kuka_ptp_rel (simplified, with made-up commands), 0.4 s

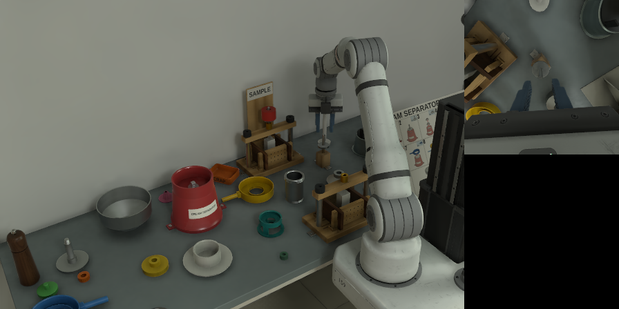R joints 109 35 86 0 59 14, -134 -566 152, 0 0 -100, -84 54 0, 34. Torso joints 420. Base. Camera 839 789 1065, -35 -78 -52, -89 45 -6

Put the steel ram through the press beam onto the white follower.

PTP_REL {A1 -0.05, A2 1.40, A3 -0.66, A4 -0.01, A5 -0.68, A6 0.06}
